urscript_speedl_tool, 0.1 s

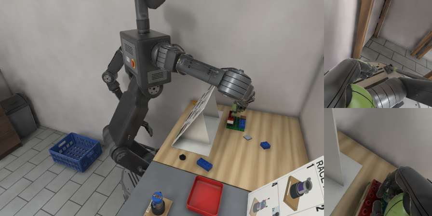R 380 629 916, -13 99 5, 39 1 92, 0, tips 18 36 106, 18 58 108, 6 43 74, -10 40 66, -21 39 60. L -176 908 1103, 2 63 -78, -96 -21 -19, 96, tips 15 12 123, 21 -106 124, 4 -106 125, -12 -107 122, -28 -104 102. Base. Camera 1464, -2 53 85, 100 4 0

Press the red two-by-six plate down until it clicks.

speedl(in_tool([0.004, 0.001, 0.044, 0.00, 0.00, 0.00]), a=5) # right
rq_move(255) # right
set_thumb([0.000, 0.002, -0.018]) # right
set_index([0.000, -0.023, -0.019]) # right
set_middle([0.000, 0.000, 0.000]) # right
set_ring([0.000, 0.000, 0.000]) # right
set_little([0.000, 0.000, 0.000]) # right
speedl(in_tool([0.000, 0.000, 0.000, 0.00, 0.00, 0.00]), a=5) # left
rq_move(0) # left
set_thumb([0.000, 0.000, 0.000]) # left
set_index([0.000, 0.000, 0.000]) # left
set_middle([0.000, 0.000, 0.000]) # left
set_ring([0.000, 0.000, 0.000]) # left
set_little([0.000, 0.000, 0.000]) # left
set_base([0.000, 0.000, 0.00])
